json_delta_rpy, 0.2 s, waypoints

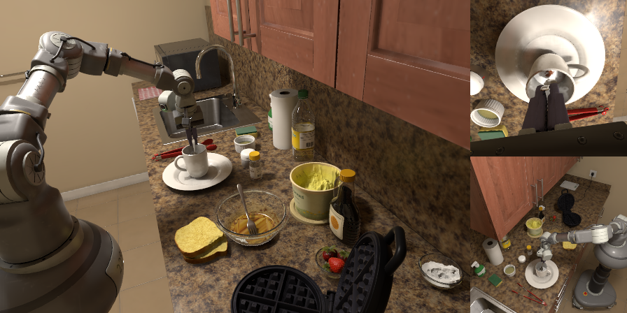R 445 411 164, 3 15 -99, -100 5 -2, 7. Camera 308 -637 667, 23 84 -49, 94 -31 -10

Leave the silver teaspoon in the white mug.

{"arm": {"position": {"x": 1.9, "y": 10.9, "z": -26.8}, "rotation": {"roll": -4.5, "pitch": 1.0, "yaw": 1.8}, "grip": 0.01}}
